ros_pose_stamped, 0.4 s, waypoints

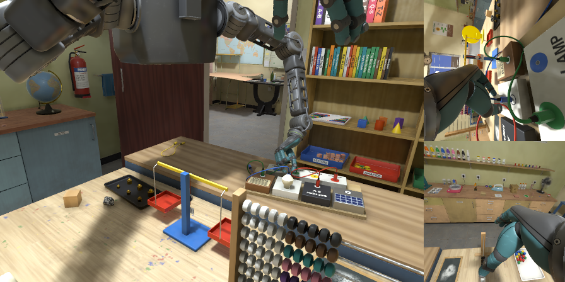R 616 -205 565, 10 44 -89, 98 -19 1, 96, tips 15 -12 123, 21 106 124, 4 106 125, -13 107 122. L 308 327 92, 59 -34 -73, 48 88 -1, 12, tips 15 -28 124, 15 -66 125, 6 -44 72, -10 -40 66. Base. Camera 801 -549 539, -69 64 -33, 68 74 2
right_pose: {position: {x: 0.6162, y: -0.2049, z: 0.5653}, orientation: {x: -0.750, y: -0.621, z: -0.182, w: 0.141}}
right_gripper: {position: 0.0960}
right_thumb: {thumb_x: 0.0149, thumb_y: -0.0120, thumb_z: 0.1231}
right_index: {index_x: 0.0211, index_y: 0.1056, index_z: 0.1242}
right_middle: {middle_x: 0.0039, middle_y: 0.1063, middle_z: 0.1253}
right_ring: {ring_x: -0.0126, ring_y: 0.1067, ring_z: 0.1216}
left_pose: {position: {x: 0.3080, y: 0.3268, z: 0.0920}, orientation: {x: 0.229, y: 0.903, z: -0.097, w: 0.352}}
left_gripper: {position: 0.0120}
left_thumb: {thumb_x: 0.0149, thumb_y: -0.0280, thumb_z: 0.1242}
left_index: {index_x: 0.0148, index_y: -0.0658, index_z: 0.1255}
left_middle: {middle_x: 0.0063, middle_y: -0.0441, middle_z: 0.0724}
left_ring: {ring_x: -0.0101, ring_y: -0.0402, ring_z: 0.0657}
base: {forward: 0.0000, left: 0.0000, turn_left: 0.000}

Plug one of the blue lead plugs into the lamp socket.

right_pose: {position: {x: 0.6162, y: -0.2048, z: 0.5658}, orientation: {x: -0.750, y: -0.621, z: -0.182, w: 0.141}}
left_pose: {position: {x: 0.3080, y: 0.3268, z: 0.0919}, orientation: {x: 0.226, y: 0.904, z: -0.100, w: 0.350}}
left_gripper: {position: 0.0038}
left_thumb: {thumb_x: 0.0150, thumb_y: -0.0333, thumb_z: 0.1245}
left_index: {index_x: 0.0151, index_y: -0.0601, index_z: 0.1255}
left_middle: {middle_x: 0.0063, middle_y: -0.0439, middle_z: 0.0739}
left_ring: {ring_x: -0.0101, ring_y: -0.0397, ring_z: 0.0648}
base: {forward: 0.0001, left: -0.0001, turn_left: 0.000}
